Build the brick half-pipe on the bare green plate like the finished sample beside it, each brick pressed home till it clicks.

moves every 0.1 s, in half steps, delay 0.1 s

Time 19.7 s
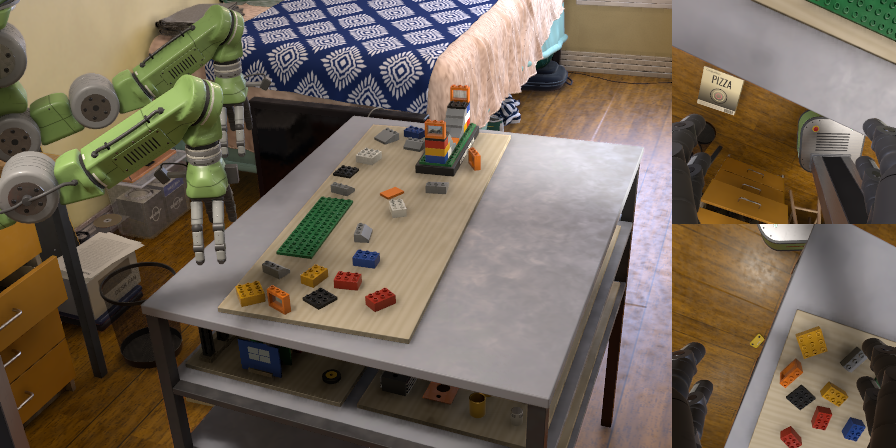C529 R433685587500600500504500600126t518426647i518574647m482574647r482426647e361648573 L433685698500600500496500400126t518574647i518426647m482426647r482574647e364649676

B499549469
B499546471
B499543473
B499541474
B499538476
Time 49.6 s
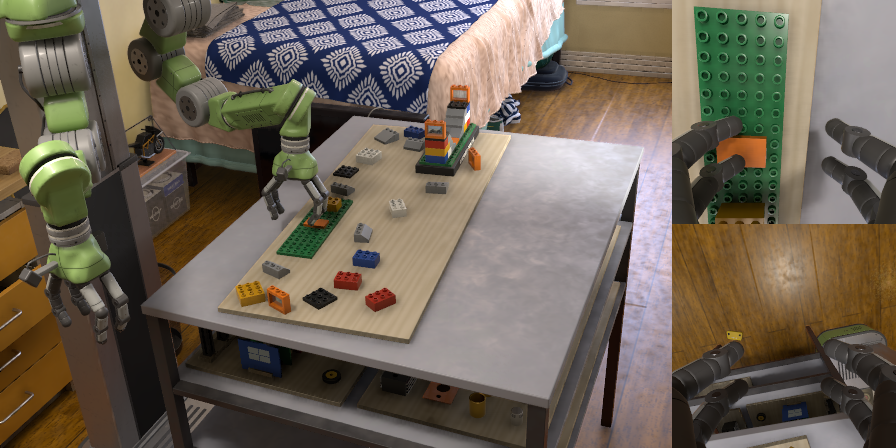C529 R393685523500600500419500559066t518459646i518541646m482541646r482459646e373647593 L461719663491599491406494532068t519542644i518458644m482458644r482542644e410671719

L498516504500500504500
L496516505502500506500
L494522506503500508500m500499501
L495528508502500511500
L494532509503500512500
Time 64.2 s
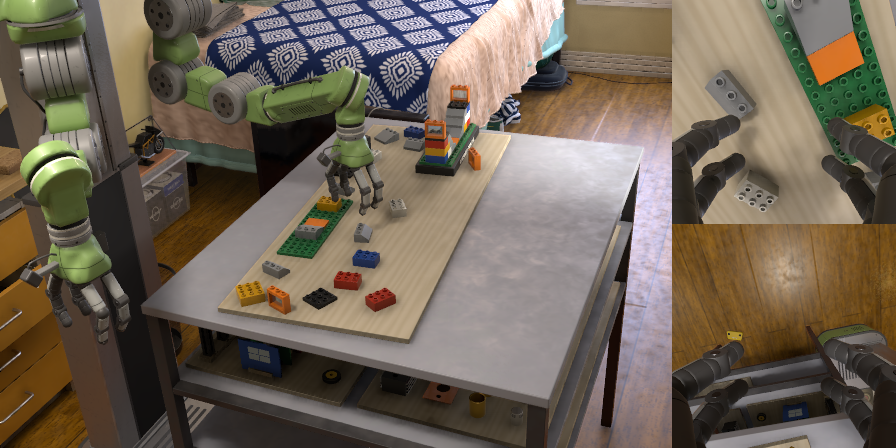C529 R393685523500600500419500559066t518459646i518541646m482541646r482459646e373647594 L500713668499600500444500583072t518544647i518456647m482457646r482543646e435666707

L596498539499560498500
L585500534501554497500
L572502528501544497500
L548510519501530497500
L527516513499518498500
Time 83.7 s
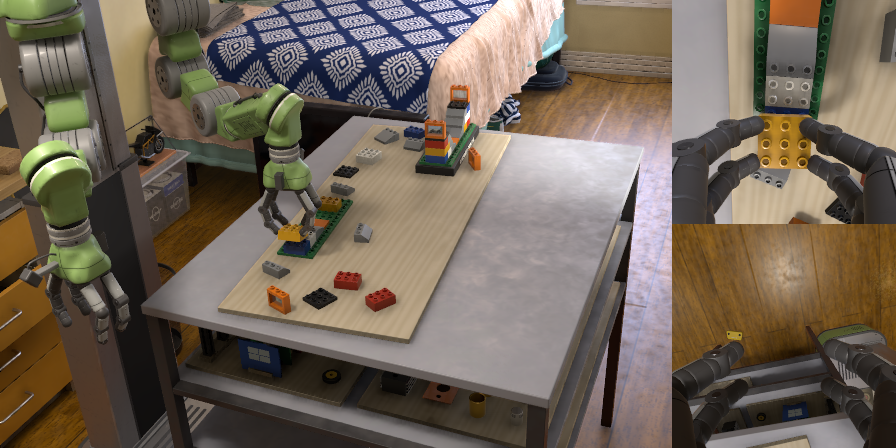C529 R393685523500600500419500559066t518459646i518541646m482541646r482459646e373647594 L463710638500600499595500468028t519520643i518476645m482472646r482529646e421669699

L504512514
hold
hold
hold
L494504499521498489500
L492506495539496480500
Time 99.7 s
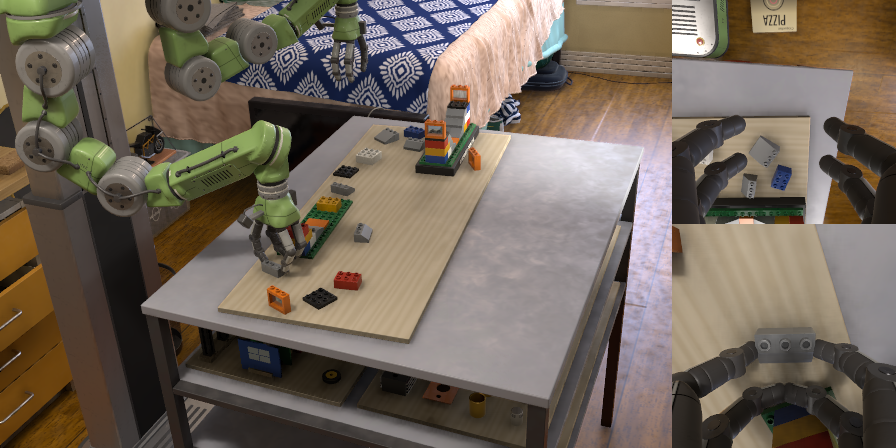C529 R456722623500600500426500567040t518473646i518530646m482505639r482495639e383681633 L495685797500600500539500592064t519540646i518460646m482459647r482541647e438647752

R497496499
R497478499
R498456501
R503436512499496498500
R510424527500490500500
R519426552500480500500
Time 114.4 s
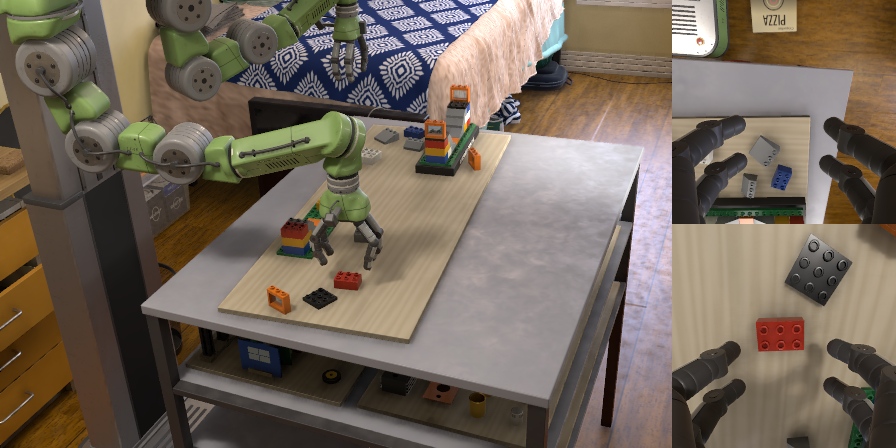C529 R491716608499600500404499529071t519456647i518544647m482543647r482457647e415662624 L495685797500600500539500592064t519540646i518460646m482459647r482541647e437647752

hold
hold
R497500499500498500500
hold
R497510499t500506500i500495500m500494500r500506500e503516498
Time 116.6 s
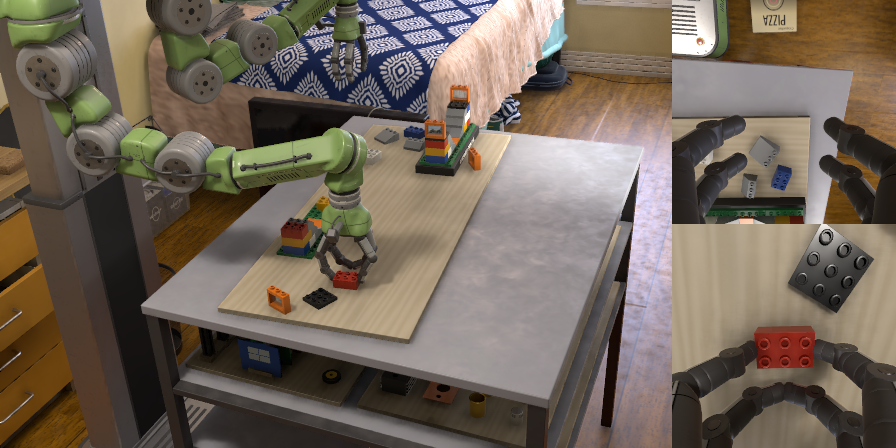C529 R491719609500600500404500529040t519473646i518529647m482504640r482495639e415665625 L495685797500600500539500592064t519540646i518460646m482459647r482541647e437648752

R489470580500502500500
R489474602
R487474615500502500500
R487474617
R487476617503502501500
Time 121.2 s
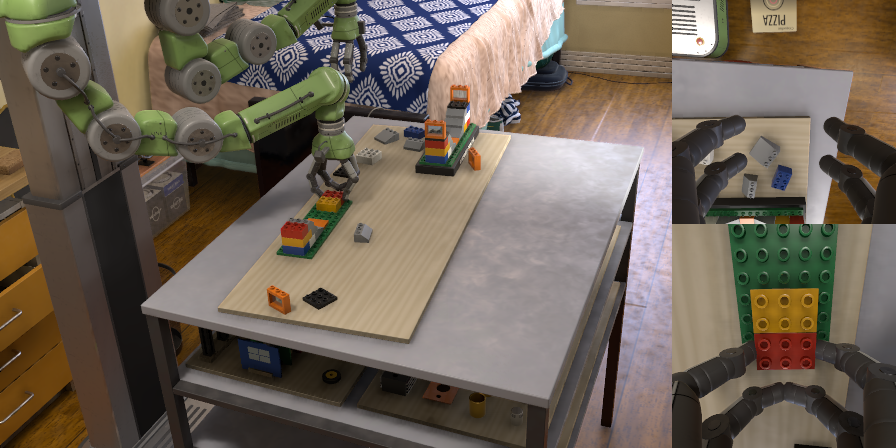C529 R484721694500600500406500534040t519474646i518530646m482504640r482495640e415668661 L495685797500600500539500592065t519541646i518460646m482459647r482541646e438648752

R491522496t500511498i500484497m500493497r500508497 Li500496501m500497500
R493512497501500502500t500499500i500500501m500500501r500500501 Lt500503500
R494506499t500499500i500501500m500501500r500499500
R494502499502500499500t500499500i500501500m500501499r500499499
R496498498t500498500i500501500m500501499r500499499
R496494498t500495500i500505500m500508501r500492501
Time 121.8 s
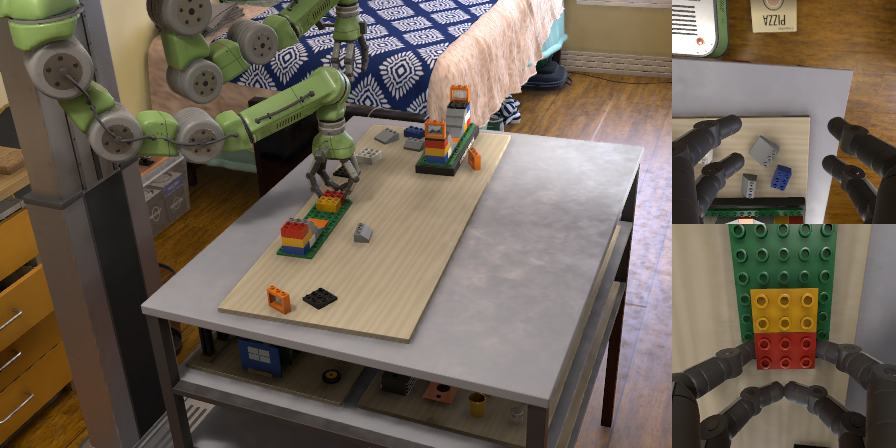C529 R484721694500600500406500534046t519471646i518533646m482507640r482492640e414668661 L496686797500600500539500592071t519544646i518456647m482457647r482543646e438648752

R495476492t500487501i500512501m500524505r500476505
R495458477t500486501i500514501m500529506r500472506
R492456446500502500500t500491500i500508500m500525504r500476504
R486462414500504500500t500499500i500501500m500515502r500486502
R481464391500506500500i500497500r500493501
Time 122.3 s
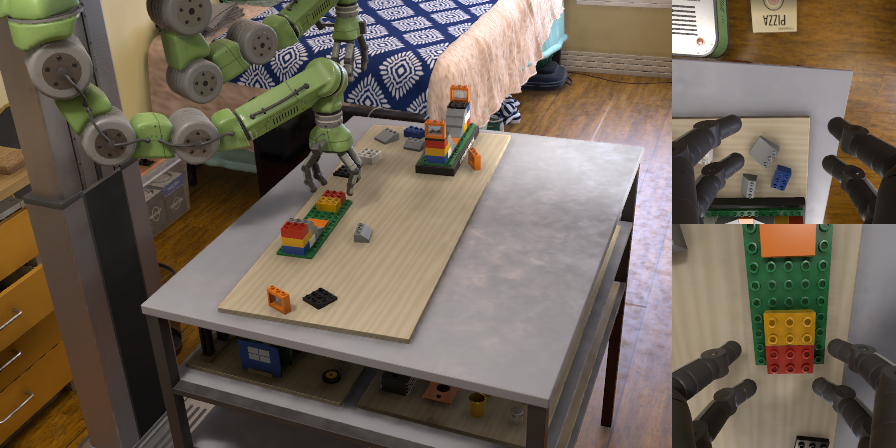C529 R482713683501600500406500535071t519457646i518544647m482537646r482463646e412667655 L495685797500600500539500592072t519544646i518456647m482457647r482543646e437648752

R480464378500506500500i500496500m500504500r500496500
R480464375498506501500m500502500
R482466374498506501500 L499500498500498500500
R482464374498506501500 L506512491500488500500
R482464374498506501500 L515524483500474500500
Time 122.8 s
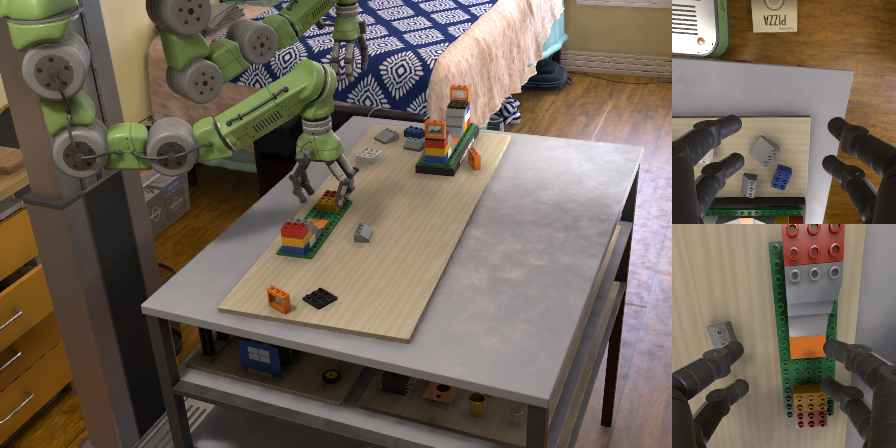C529 R478703651501600501408501540065t519459647i518541647m482540646r482460646e404665641 L496686796500600500536500593072t519544646i518456647m482457647r482543646e438648752

R480464375499506503500 L525536472500462500500
R479464374499506503500 L534546464502452499500
R480464371498506501500 L540556458502442499500
R481464372 L542560454501436497500
R480464375498504501500 L544562453499434498500
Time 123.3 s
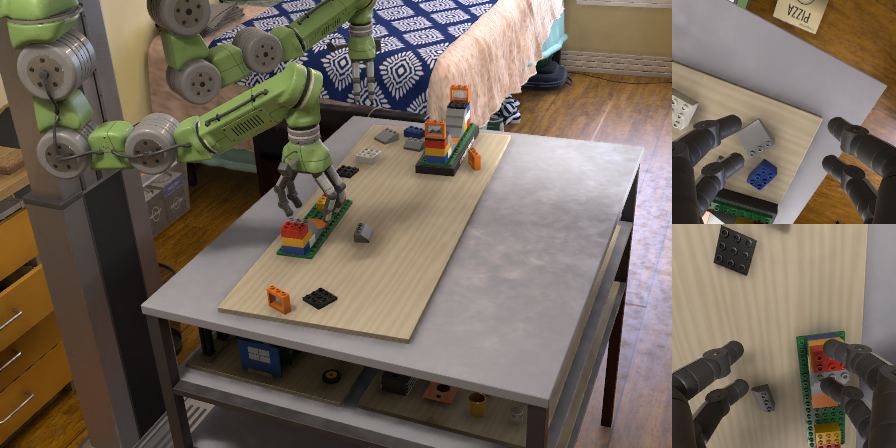C529 R473694618501600501410500544065t519459647i518541647m482540646r482459646e400657629 L506700787500600500489500599072t519544646i518456647m482457647r482543646e441653748

R480464378498506501500 L542560454499436498500
R483468390498506501500 L539554461502442499500
R485472408497504499500 L529548467502452499500
R489480434497504499500 L519538478499470498500
R491486456 L509528487499484498500
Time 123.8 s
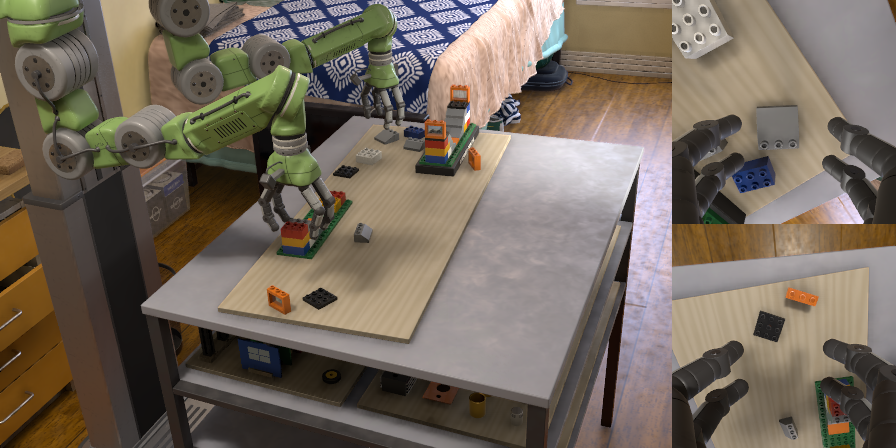C529 R469686591500600501412500548065t519459647i518541647m482540646r482459646e401649619 L516714777499600500445500584072t519544646i518456647m482457647r482543646e446657745

R493492478 L501514497
Re499488498 L497504499e500506500
Le500508500
hold
hold
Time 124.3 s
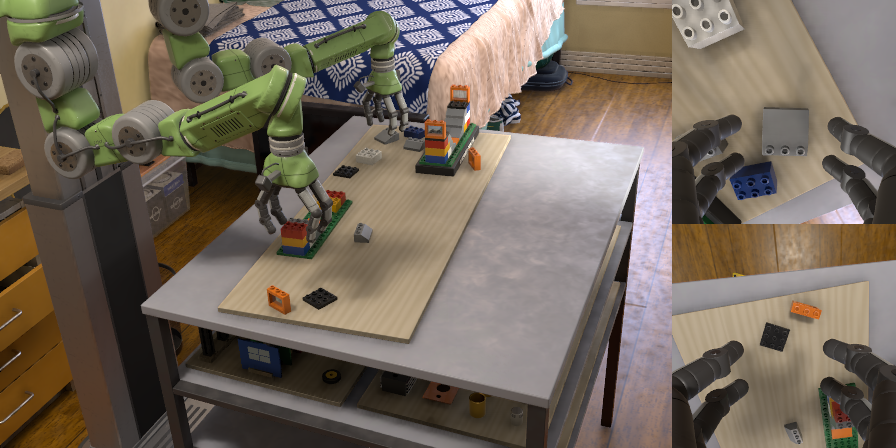C529 R468685589500600500413500549065t519459647i518541647m482540646r482459646e401647618 L516716777500600500443500582072t519544646i518456647m482457647r482543646e446659745

hold
hold
L497516499t500494500i500505500m500505500r500494500
L498534501t500489500i500511500m500511500r500489500
L498532501t500488500i500512500m500512500r500488500
L497518499t500488500i500512500m500512500r500488500
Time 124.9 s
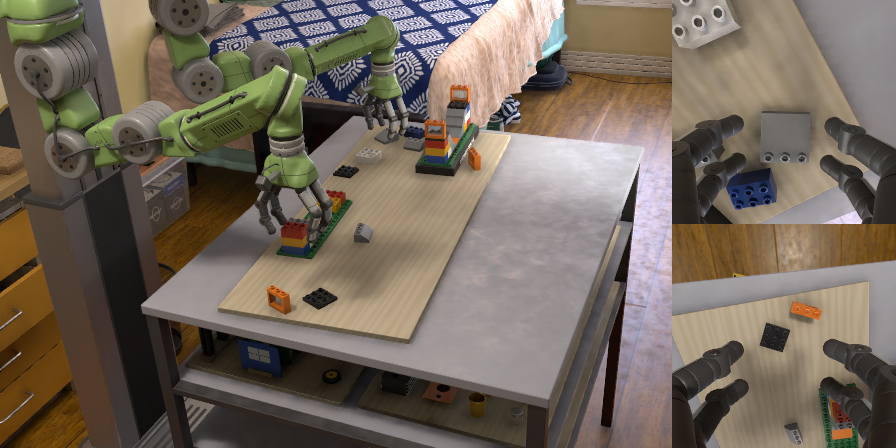C529 R468685589500600500413500549065t519459647i518541647m482540646r482459646e401647618 L516721777500600500443500582058t519537647i518462647m482463647r482537647e446661745

Lt500488500i500513500m500512500r500488500
Lt500498500i500502499m500502499r500498500
Lt500493498i500514496m500514496r500485496
Lt500480492i500531486m500534486r500466486
L497498499t500467484i500546474m500549473r500451473
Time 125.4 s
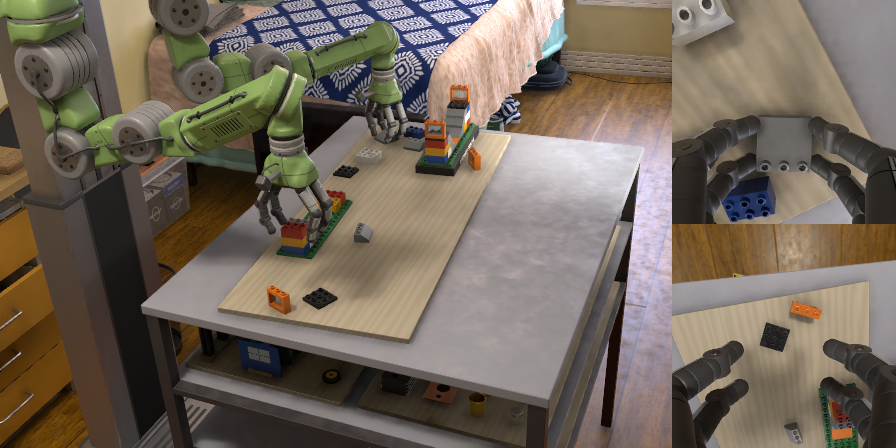C529 R468685589500600500413500549065t519459647i518541647m482540646r482459646e401647618 L516722777500600500443500582034t519525646i518475646m482471646r482530647e446661745

Lr500451473
hold
Lr500452474
hold
hold
L496478490
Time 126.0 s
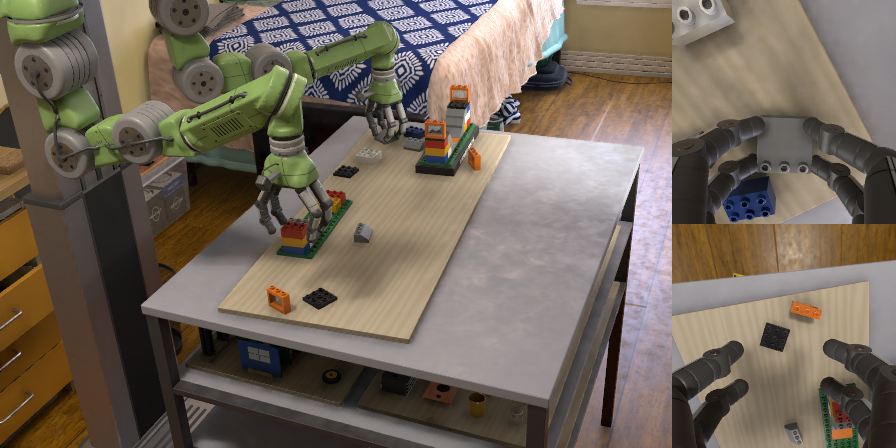C529 R468685589500600500413500549065t519459647i518541647m482540646r482459646e401647618 L516722777500600500443500582031t519523645i518476645m482472646r482529646e446661745

L498460478500496500500
L497460447500492500500
L496472415500488500500
L491476392500484500500
L488478380500482500500e475504452
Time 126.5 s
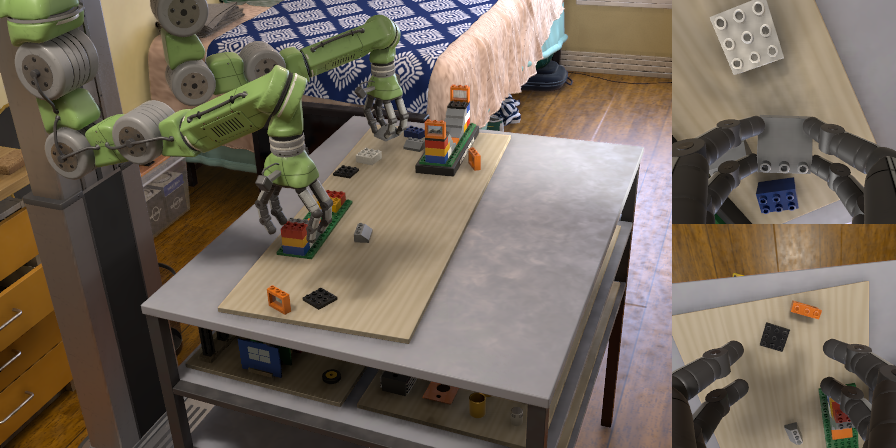C529 R469685589500600500413500549065t519459647i518541647m482540646r482459646e401647618 L515714761500600501436500577031t519523645i518476645m482472646r482529646e442658737

Re502500499 L481484377500482500500e473520453
L477492377498480501500
R497498499 L470496377498480501500
L465496378498480501500
L459496379498480501500
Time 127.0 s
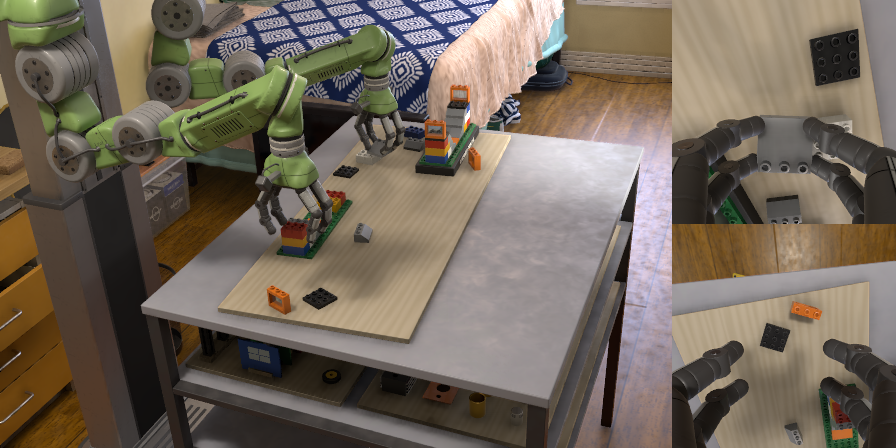C529 R469685589500600500413500549065t519459647i518541647m482540646r482459646e401647618 L509712728500600501423499564031t519523645i518476645m482472646r482529646e432660726

L454496382498480501500
L448496384498480501500
L445498386497480499500
L438498390498480501500
L433498393498482501500
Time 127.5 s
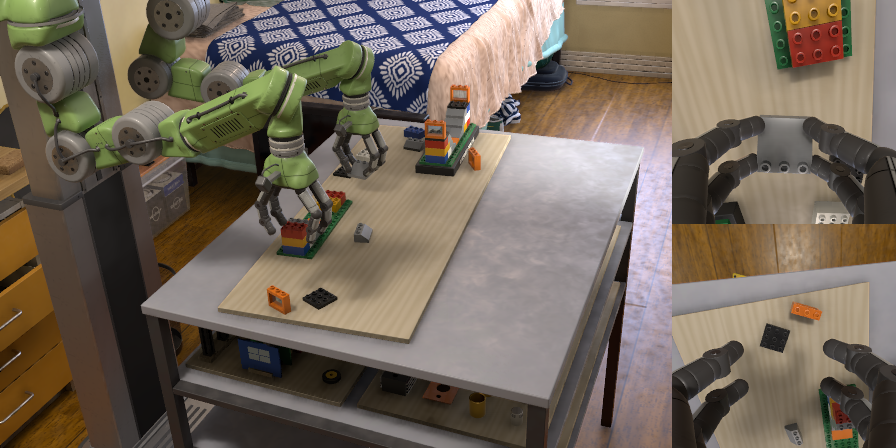C529 R468685588500600500413500549065t519459647i518541647m482540646r482459646e401647618 L495711698501600501413500549031t519523645i518476645m482472646r482529646e422664719

L429498396497482502500
L425498400497482502500
L433500417498484501500
L446504437498486501500
L465510460
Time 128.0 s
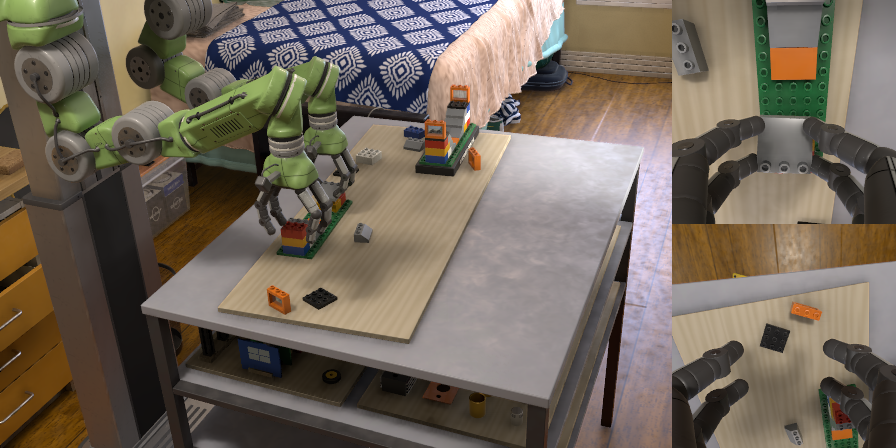C529 R468685588500600500413500549065t519459647i518541647m482540646r482459646e401647618 L478711675501600501407500536031t519523645i518476645m482472646r482529646e415666717

L481514481498496501500
L492512495
hold
L498500501
hold
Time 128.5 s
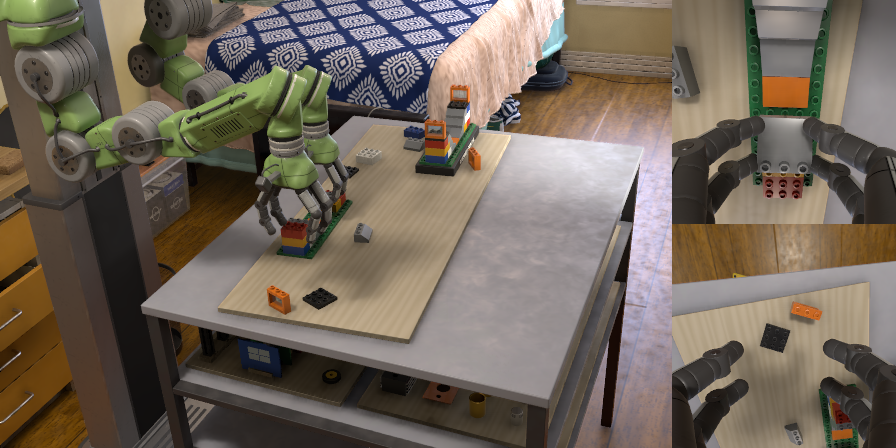C529 R468685588500600500413500549065t519459647i518541647m482540646r482459646e401647618 L476713672500600500406500534031t519523645i518476645m482472646r482529646e415667717

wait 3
L498500504
hold
Li500543474r500452475
hold
hold
L499508498
L498518497500498500500
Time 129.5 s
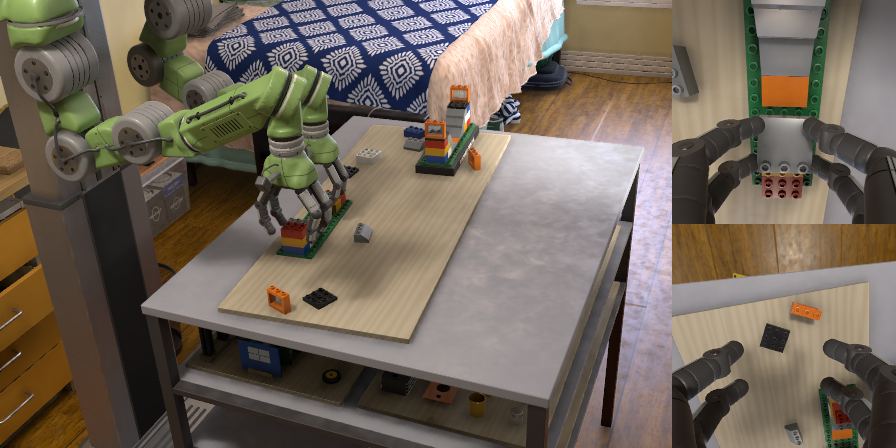C529 R468685588500600500413500549065t519459647i518541647m482540646r482459646e401647618 L476713672500600500406500534031t519523645i518476645m482472646r482529646e415667717

L497522499
L499522503
L499518503
L499512503
L499508503
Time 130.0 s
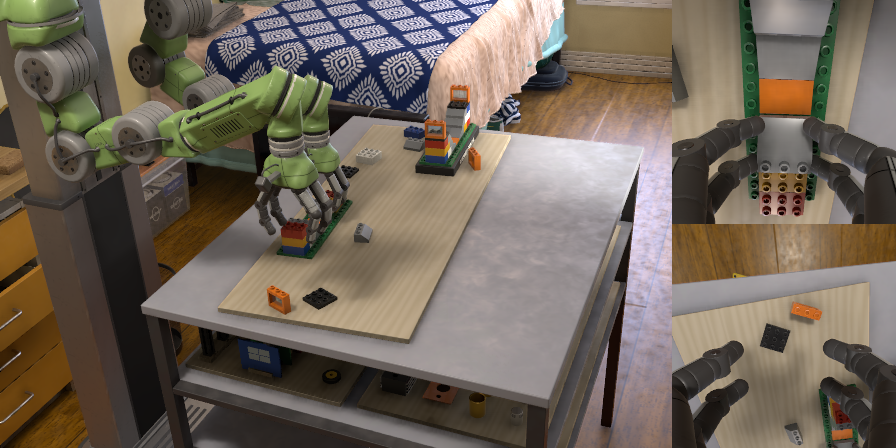C529 R468685588500600500413500549065t519459647i518541647m482540646r482459646e401647618 L476719672500600500406500533031t519523645i518476645m482472646r482529646e414670717

L499504503
L499504503
hold
hold
L497502502
L497504502
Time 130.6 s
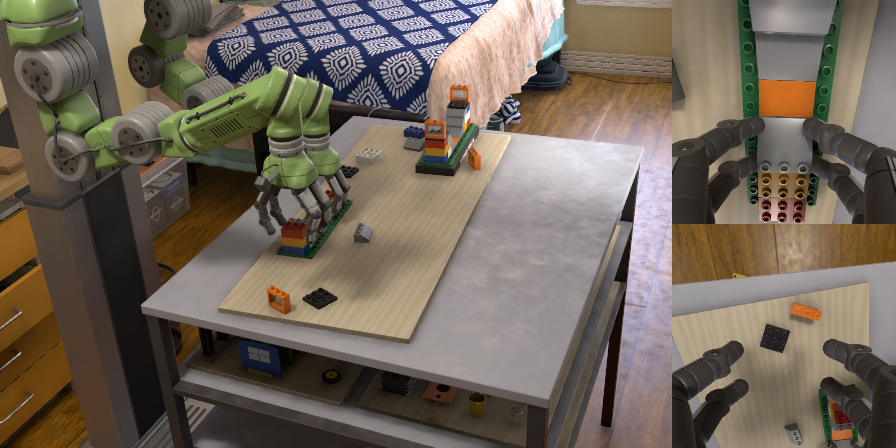C529 R468685588500600500413500549065t519459647i518541647m482540646r482459646e401647618 L476720672500600500406500533031t519523645i518476645m482472646r482529646e414670717

L497508502
L497512502
L495516503501500502500
L495522503
L493530504502500503500
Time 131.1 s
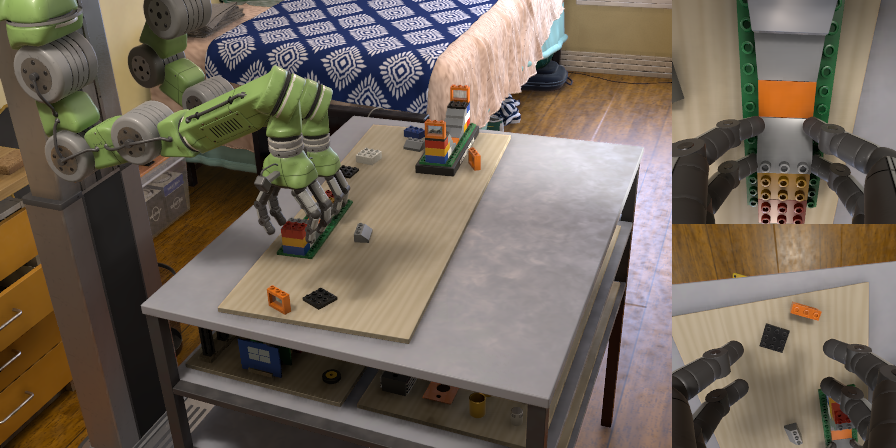C529 R468685589500600500413500549065t519459647i518541647m482540646r482459646e401647618 L476721672500600500406500533031t519523645i518476645m482473646r482529646e414670717

L493534504503500505500
L492538505t499472486i500543476r500452474
L492538505
hold
hold
L493526504t500485495i500524492m500526491r500473491
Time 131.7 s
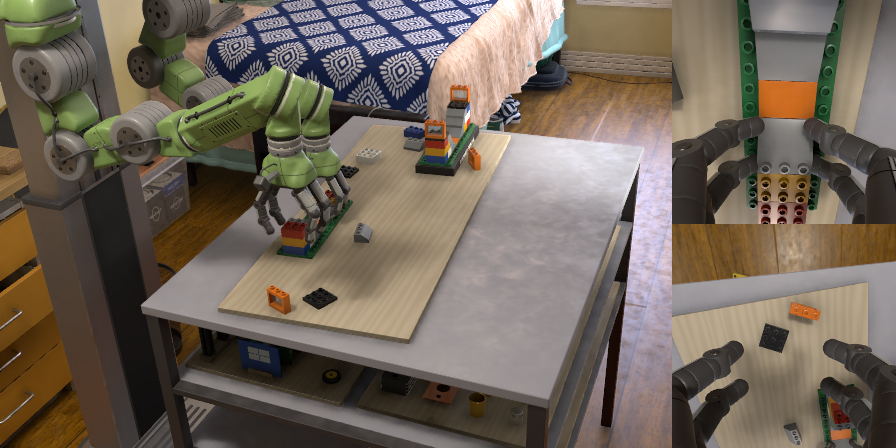C529 R468685589500600500413500549065t519459647i518541647m482540646r482459646e401647618 L476721672500600499406500533031t519523644i518476644m482473645r482529646e415671717

L494516502504500502500t501500500i500501500m500501500r500499500
L494508502503500501500t500501500i500499500m500499500r500501500
L496504500t500502500i500498500m500499500r500501500
L496500500t500503500i500497500m500499500r500501500
L496496500500502500500t500504500i500496501m500498500r500501500
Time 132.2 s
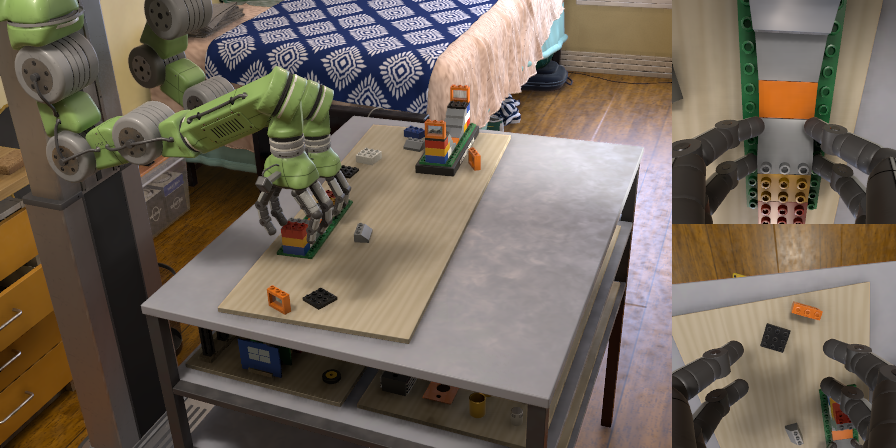C529 R469685588500600500413500549065t519459647i518541647m482540646r482459646e401647618 L476721672500600500405500533033t519524644i518475644m482470646r482532646e414670717

L499480498499506498500t500513502i500488502m500491501r500508501
L506462494499512498500t500517502i500484502m500484500r500513500
L520460483500532500500i500485502m500487501r500510501
L534472471502552499500m500493500r500506500
L542482462502568499500m500499500
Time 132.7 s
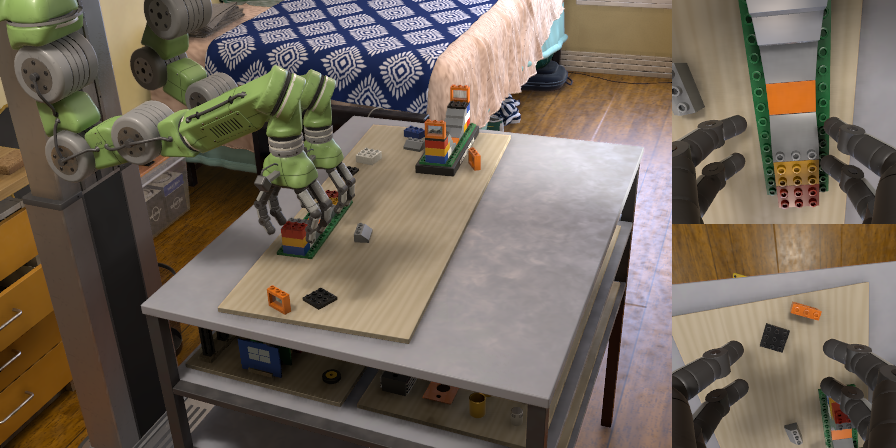C529 R468685589500600500413500549065t519459647i518541647m482540646r482459646e401647618 L480714669500600500415500553068t519542646i518458647m482456647r482543647e419667713

L547492458500576500500t500501500
L549496457500578500500
L549498457500580500500
L548500456499580498500
L546500457497578499500
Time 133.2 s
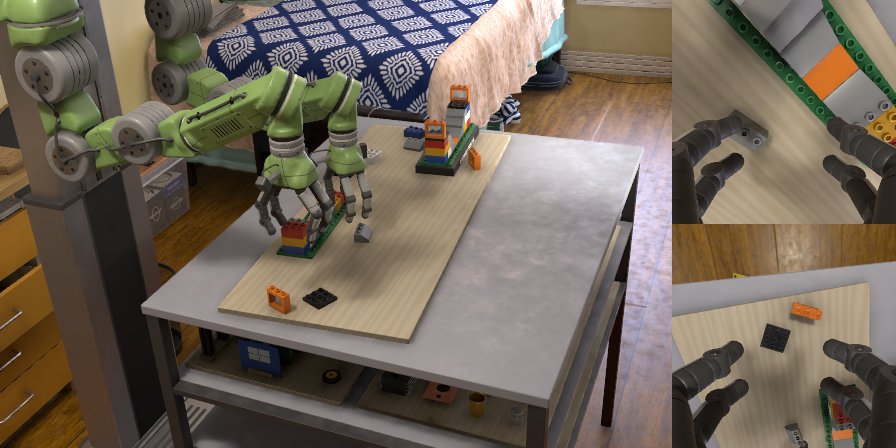C529 R468685588500600500413500549065t519459647i518541647m482540646r482459646e401647618 L493713657500600501472499596070t519543646i518457647m482456647r482544647e433667702

L542500462497570499500
L536502470499560498500
L523510481499542498500
L511516488499524498500
L504510495499510498500
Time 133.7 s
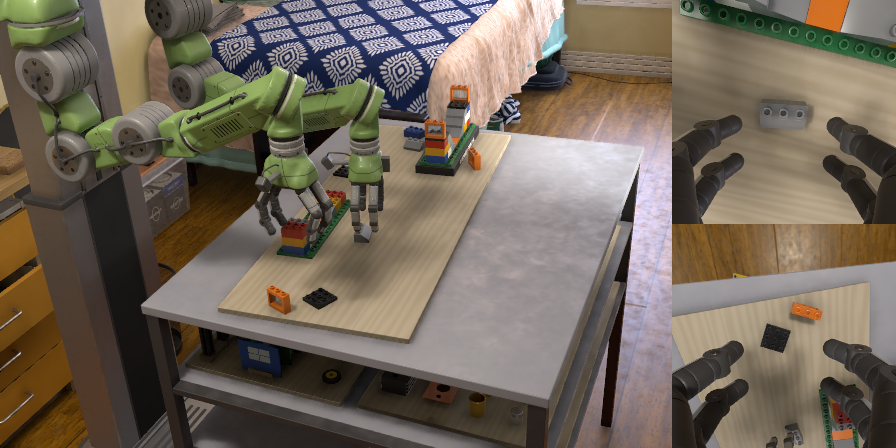C529 R468685588500600500413500549065t519459647i518541647m482540646r482459646e401647618 L502715649499600500519500598070t519543646i518457647m482456647r482544647e442667695

L500502500
Le504536495
Le504536495
hold
hold
L497518502t500497500i500503500m500503500r500497500
